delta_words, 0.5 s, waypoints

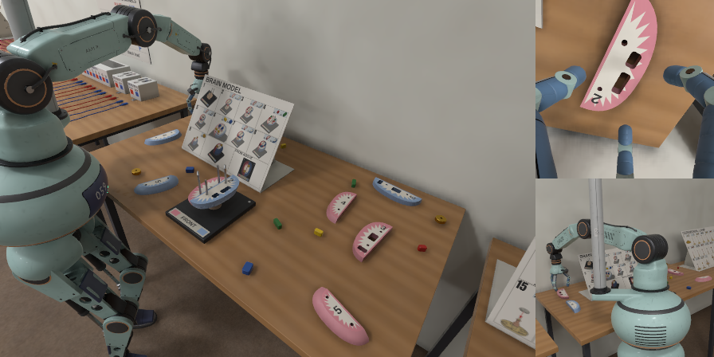R -267 534 1263, -1 100 -1, -62 0 78, 88, tips 0 -52 146, 45 26 146, -45 27 146. Base. Camera 598, 2 58 81, 100 -4 0

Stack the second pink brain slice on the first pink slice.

R down 45 ccw 1 close 1t500500500i500500500m500500500 B500500500
